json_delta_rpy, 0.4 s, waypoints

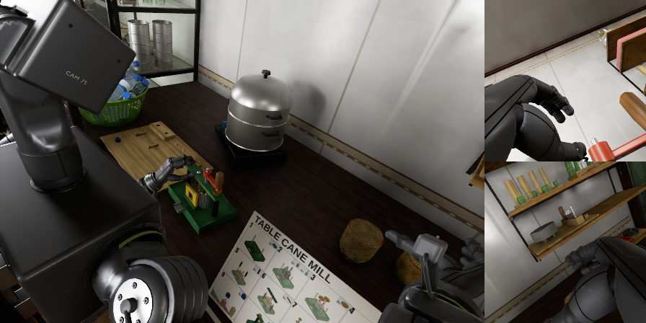R 341 -441 496, 81 48 -33, 53 -84 10, 81, tips 13 -10 103, 18 89 104, 3 90 105, -11 90 102, -24 88 86. L 428 146 205, 87 -49 -6, -7 0 -100, 33, tips 13 -17 105, 20 -62 105, 5 -62 105, -8 -34 55, -18 -33 50. Base. Camera -15 -360 752, 66 46 -59, 65 -75 14

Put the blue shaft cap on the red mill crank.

{"right": {"position": {"x": -0.2, "y": 0.3, "z": 0.2}, "rotation": {"roll": -0.1, "pitch": 0.0, "yaw": 0.0}, "thumb": {"thumb_x": 0.0, "thumb_y": 0.1, "thumb_z": 0.0}}, "left": {"position": {"x": 59.9, "y": 145.7, "z": 4.0}, "rotation": {"roll": 4.5, "pitch": 22.1, "yaw": 10.3}, "grip": 0.45, "thumb": {"thumb_x": 0.1, "thumb_y": 2.0, "thumb_z": -0.1}, "index": {"index_x": 0.0, "index_y": -1.6, "index_z": 0.0}, "middle": {"middle_x": 0.0, "middle_y": -1.6, "middle_z": 0.0}, "ring": {"ring_x": 0.0, "ring_y": 0.0, "ring_z": -0.5}, "little": {"little_x": 0.2, "little_y": 0.0, "little_z": 0.1}}, "base": {"forward": -0.1, "left": 0.1, "turn_left": 0.0}}
